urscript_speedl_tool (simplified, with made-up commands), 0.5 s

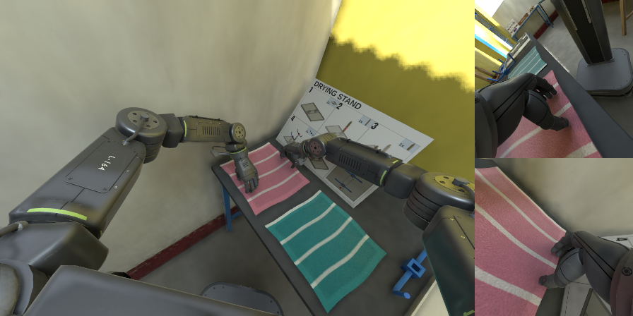R 211 585 472, 0 100 0, -52 0 86, 50, tips 13 8 105, 18 71 106, 3 71 105, -10 71 102, -23 73 92. L 22 585 359, 0 100 0, -52 0 86, 50, tips 13 -8 105, 18 -71 105, 3 -70 105, -10 -71 102, -23 -73 92. Base. Camera 609, 0 77 64, 100 0 0

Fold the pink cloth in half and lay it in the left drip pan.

right: speedl(in_tool([0.000, -0.001, 0.014, 0.00, 0.00, 0.00]), a=5)
right: rq_move(97)
right: set_thumb([0.000, 0.000, 0.000])
right: set_index([0.000, 0.000, 0.000])
right: set_middle([0.000, 0.000, 0.000])
right: set_ring([0.000, 0.000, 0.000])
right: set_little([0.000, 0.000, 0.000])
left: speedl(in_tool([0.000, 0.000, 0.011, 0.00, 0.00, 0.00]), a=5)
left: rq_move(97)
left: set_thumb([0.000, 0.000, 0.000])
left: set_index([0.000, 0.000, 0.000])
left: set_middle([0.000, 0.000, 0.000])
left: set_ring([0.000, 0.000, 0.000])
left: set_little([0.000, 0.000, 0.000])
set_base([0.000, 0.000, 0.000])
